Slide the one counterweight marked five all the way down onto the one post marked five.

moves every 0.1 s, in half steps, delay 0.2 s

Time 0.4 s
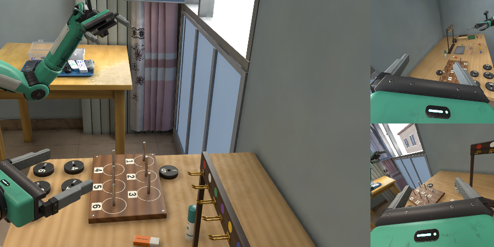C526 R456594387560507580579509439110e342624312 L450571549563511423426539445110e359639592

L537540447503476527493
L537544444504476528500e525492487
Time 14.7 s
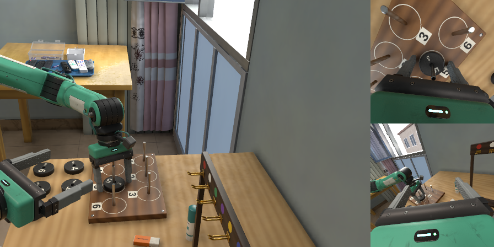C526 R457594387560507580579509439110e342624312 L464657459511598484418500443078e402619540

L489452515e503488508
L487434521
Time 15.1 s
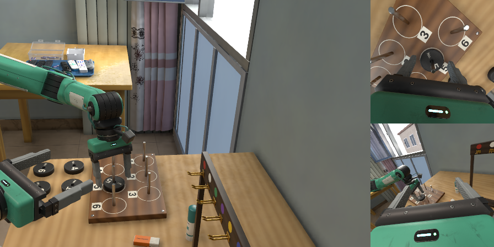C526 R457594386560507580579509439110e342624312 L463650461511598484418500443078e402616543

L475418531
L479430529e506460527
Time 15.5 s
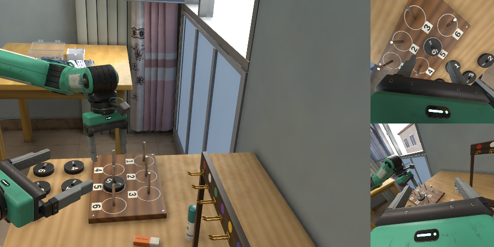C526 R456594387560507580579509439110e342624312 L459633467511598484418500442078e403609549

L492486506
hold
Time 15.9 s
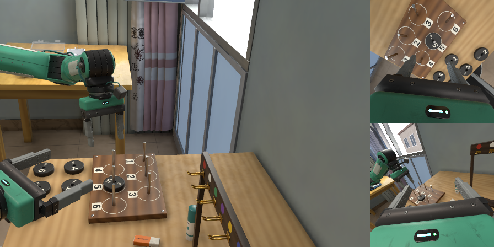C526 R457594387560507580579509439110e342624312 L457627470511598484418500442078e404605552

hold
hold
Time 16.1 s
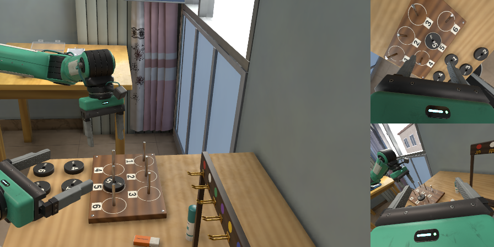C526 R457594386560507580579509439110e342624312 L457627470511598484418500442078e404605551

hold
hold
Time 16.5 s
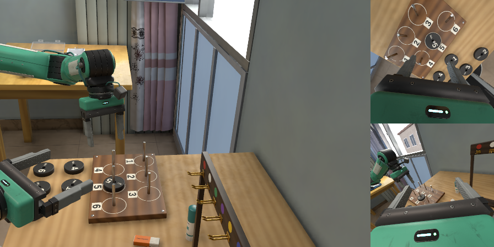C526 R457594387560507580579509439110e342624312 L457627470511598484418500442078e404605551

hold
hold
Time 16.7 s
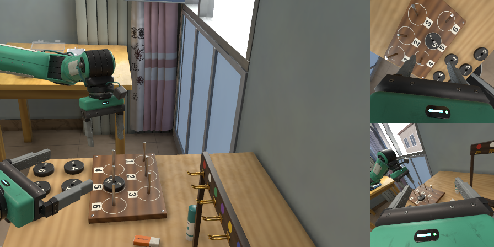C526 R457594387560507580579509439110e342624312 L457627470511598484418500442078e404605551

done
